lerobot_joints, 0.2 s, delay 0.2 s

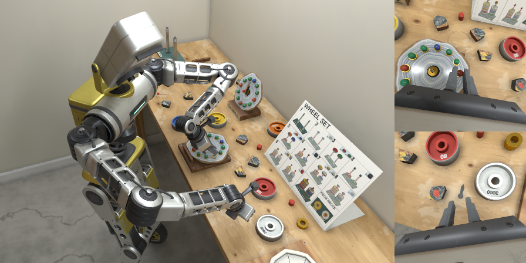R joints 88 28 -111 80 -75 42 -25, 536 -55 56, 16 44 -88, 94 -34 0, 26. L joints 85 32 -113 136 -131 107 147, 340 176 85, 46 38 -80, 64 -77 0, 14. Torso joints 467. Base. Camera 638 -797 1088, -27 70 -66, 93 38 2
{"right_j1.pos": 88.1, "right_j2.pos": 28.0, "right_j3.pos": -110.8, "right_j4.pos": 80.0, "right_j5.pos": -75.4, "right_j6.pos": 42.3, "right_j7.pos": -25.3, "right_grip.pos": 24, "left_j1.pos": 85.3, "left_j2.pos": 32.3, "left_j3.pos": -113.2, "left_j4.pos": 136.0, "left_j5.pos": -131.4, "left_j6.pos": 106.6, "left_j7.pos": 146.6, "left_grip.pos": 13, "t1.pos": 467.4, "forward.pos": 0.0, "left.pos": 0.0, "turn_left.pos": 0.0}

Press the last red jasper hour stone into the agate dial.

{"right_j1.pos": 84.4, "right_j2.pos": 23.3, "right_j3.pos": -111.7, "right_j4.pos": 75.0, "right_j5.pos": -77.5, "right_j6.pos": 38.9, "right_j7.pos": -22.7, "right_grip.pos": 24, "left_j1.pos": 82.4, "left_j2.pos": 31.4, "left_j3.pos": -115.8, "left_j4.pos": 133.9, "left_j5.pos": -135.4, "left_j6.pos": 105.3, "left_j7.pos": 147.5, "left_grip.pos": 0, "t1.pos": 467.4, "forward.pos": -0.1, "left.pos": 0.1, "turn_left.pos": 0.0}
